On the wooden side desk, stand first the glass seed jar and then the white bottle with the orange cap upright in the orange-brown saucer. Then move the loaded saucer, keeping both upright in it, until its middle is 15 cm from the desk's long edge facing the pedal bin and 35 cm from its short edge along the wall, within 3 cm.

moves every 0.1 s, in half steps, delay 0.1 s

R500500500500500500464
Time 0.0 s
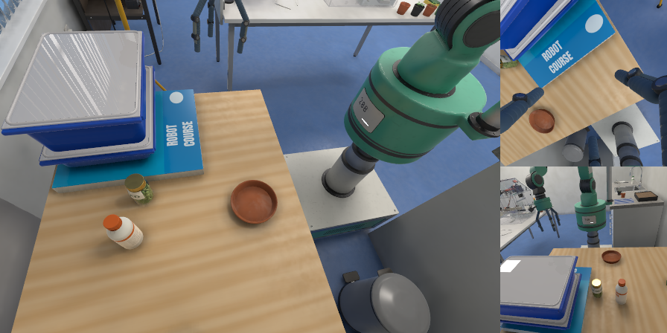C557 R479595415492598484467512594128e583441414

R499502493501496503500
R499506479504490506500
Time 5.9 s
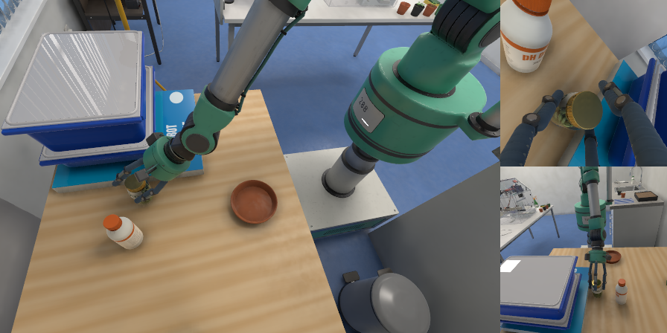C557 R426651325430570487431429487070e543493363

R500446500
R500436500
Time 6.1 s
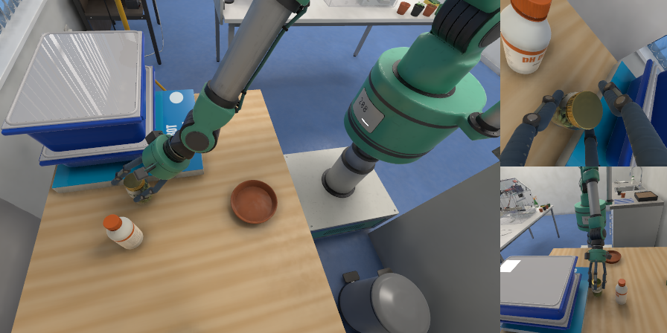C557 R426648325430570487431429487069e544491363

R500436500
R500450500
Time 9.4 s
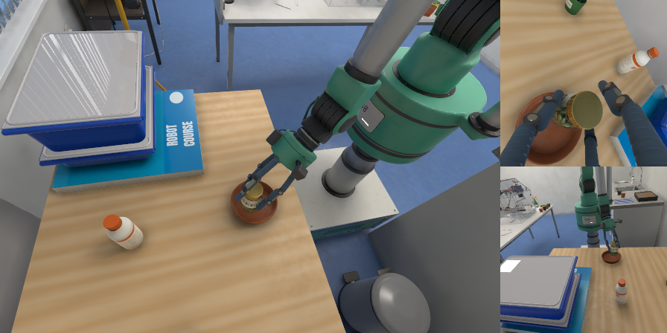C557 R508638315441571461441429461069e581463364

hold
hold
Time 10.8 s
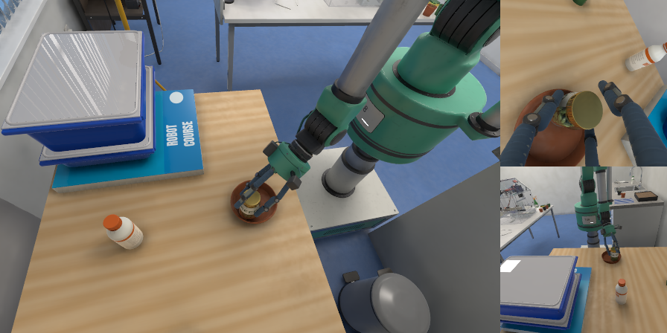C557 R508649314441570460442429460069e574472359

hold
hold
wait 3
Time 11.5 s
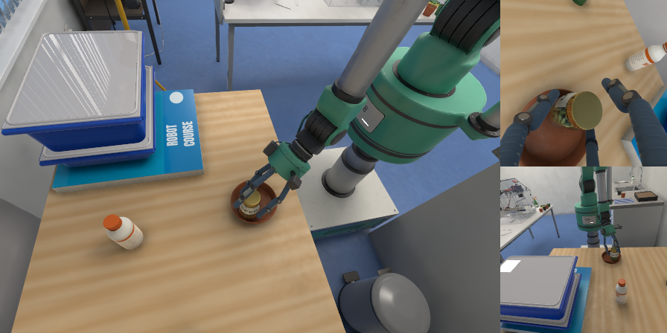C557 R508649315441570460442429460089e574472359

hold
hold
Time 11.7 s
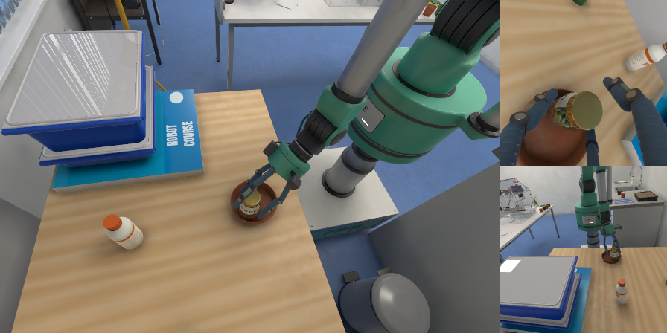C557 R508649314441570460442429460088e574472359

R504476504500500500515
R510450507
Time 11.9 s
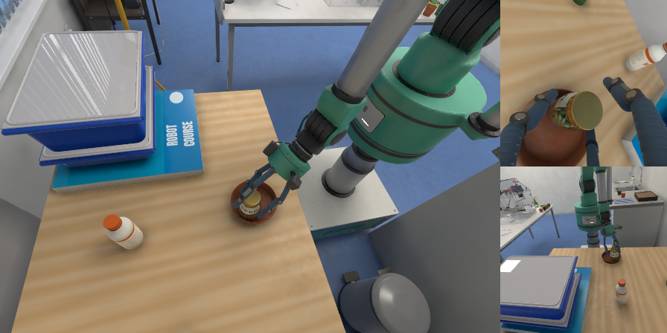C557 R508649315442571460442429460088e574472359

R513420511
R505412509500502500500
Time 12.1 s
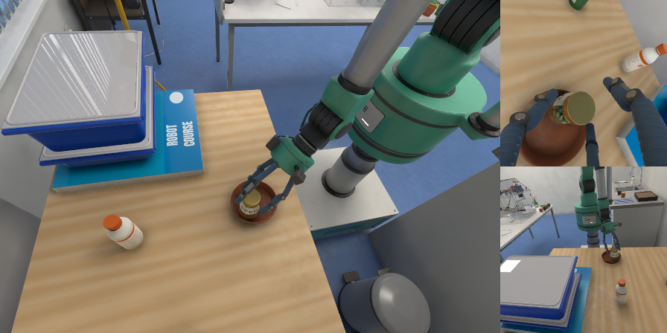C557 R509642316441570460442429460092e577468361

R464424496500504500500
R424454482500504500500
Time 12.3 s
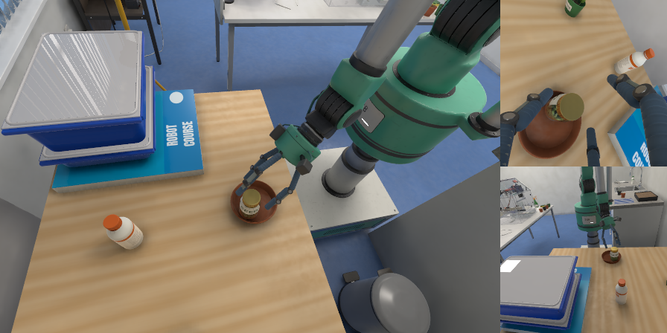C557 R509632316441570460442429461103e583460366

R393480472500506500500
R392492471500506500500
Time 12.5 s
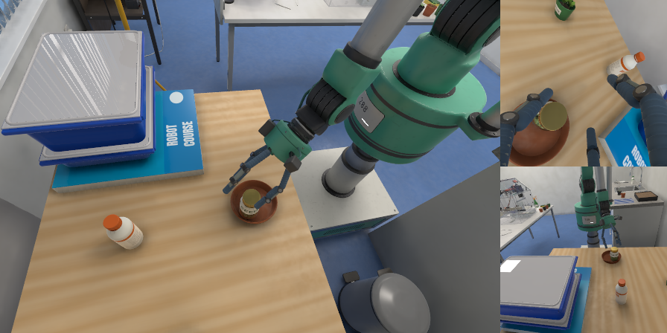C557 R499629314440570461441429462103e583457367

R391496468500506500500
R391498468
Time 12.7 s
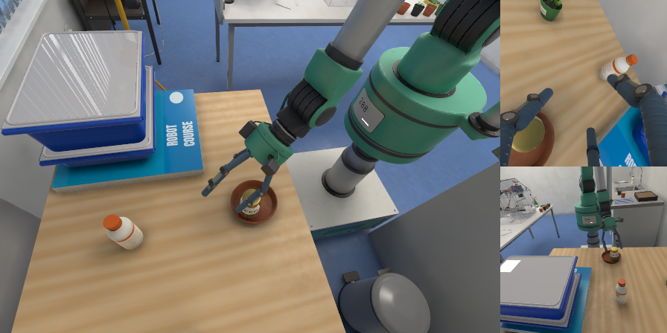C557 R488629311440570463440429463103e579459366

R390494470499504502500
R390498470499506502500
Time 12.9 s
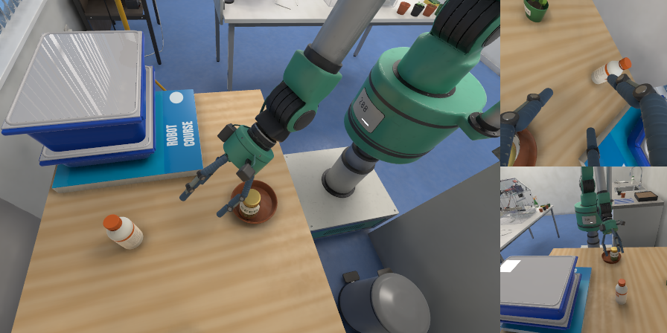C557 R476628307439570463440429464103e574462365

R391498468
R393496469500504500500
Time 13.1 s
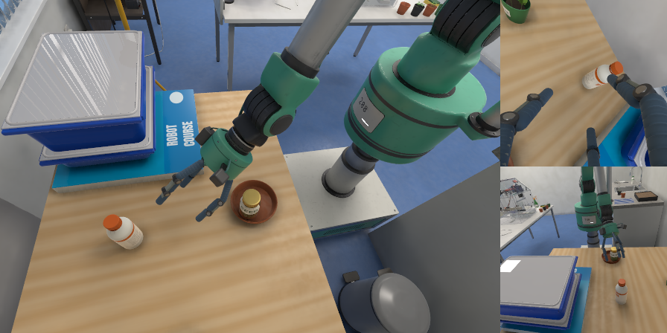C557 R464628304438570464439429465103e568466364

R396496471500504500500
R406496474499504502500
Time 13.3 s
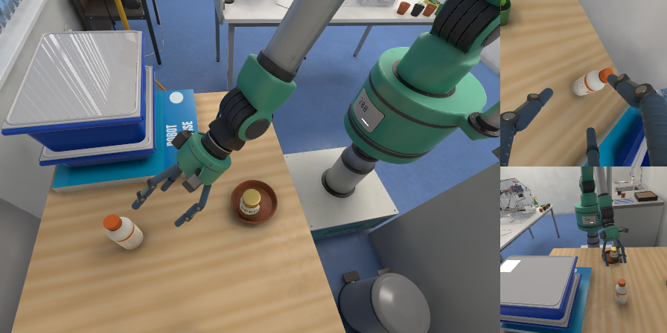C557 R452628301438571465438429466103e563470362

R427498480
R449498486
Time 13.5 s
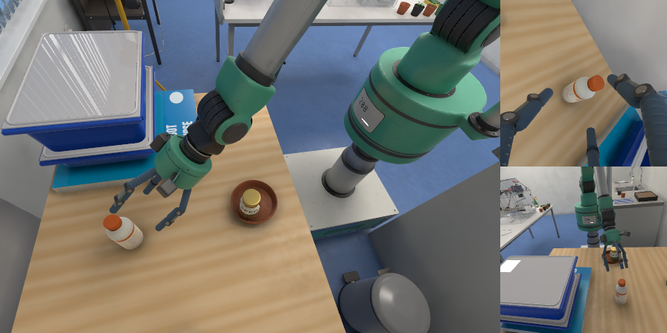C557 R443627298438570466438429467103e559473361

R477498493
hold
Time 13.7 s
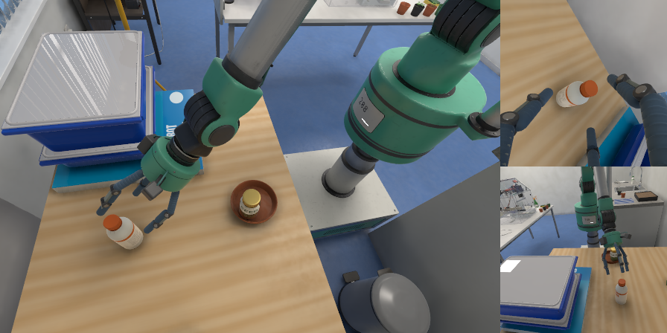C557 R438627297437570466438429467103e556476360

R500498500
hold
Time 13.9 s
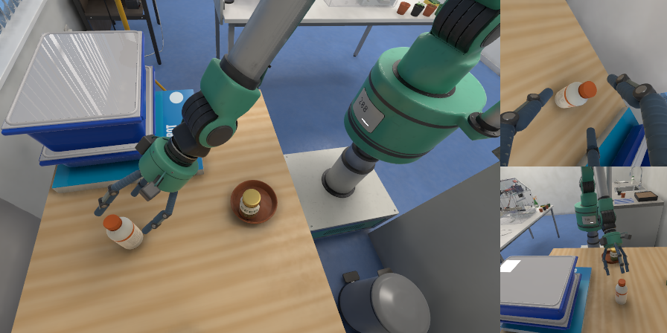C557 R438627297437570466438429467103e555476360

hold
hold
R489514495
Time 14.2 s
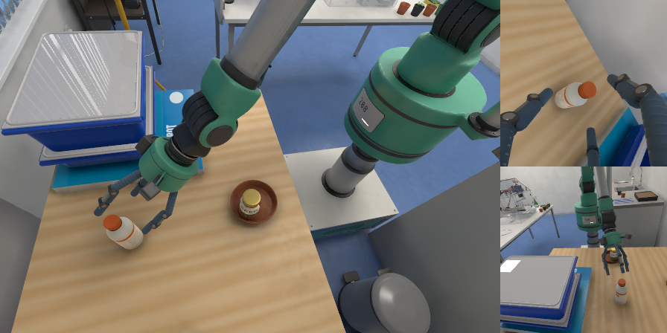C557 R438627297437570466438429467103e556476360

R477530488
R468542484
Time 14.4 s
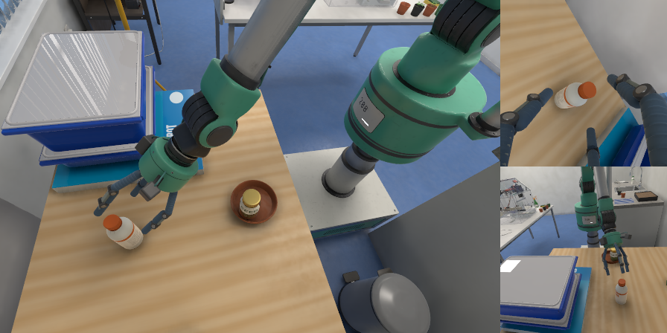C557 R437628297437570466438428467103e555477360

R467542481
R465544480
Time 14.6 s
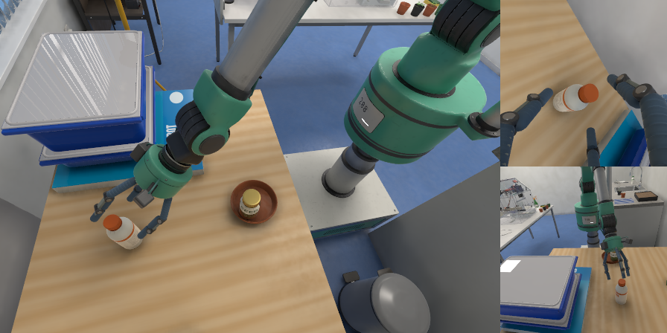C557 R434633295437570466438429467103e552482358

R464544482500502500500
R471536486
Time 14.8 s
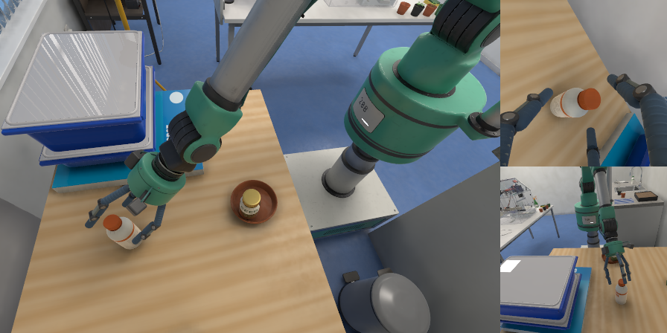C557 R430637293437570466438429467103e548487356

R478526489
R487514494
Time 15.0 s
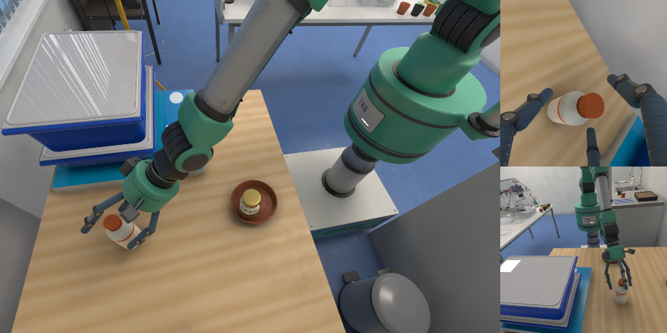C557 R426641291437570467438429467103e546492355

hold
hold
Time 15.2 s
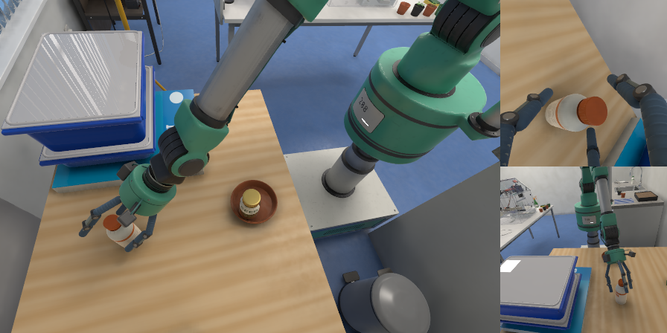C557 R425644291437570467438429468103e544494354

R502498501500500500460
hold
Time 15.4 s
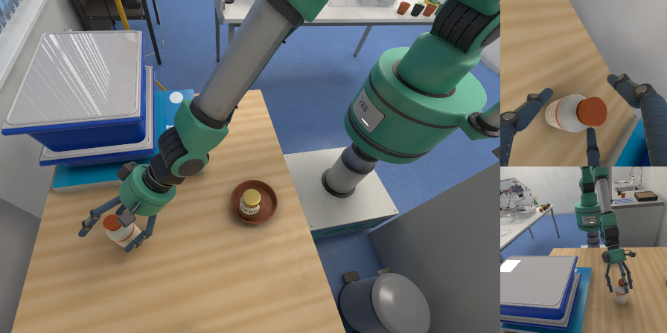C557 R425643290437570466438429468103e544494354

R500500500
hold
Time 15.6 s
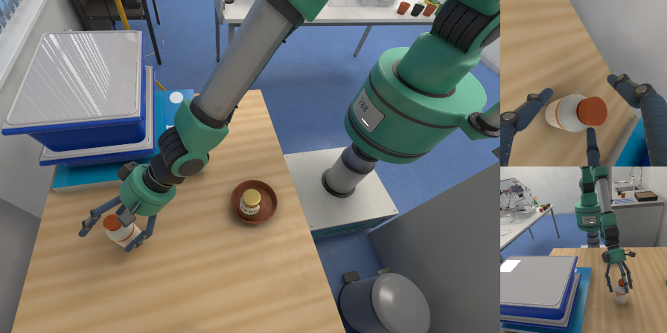C557 R425643291437570467438429468101e544494354

hold
hold
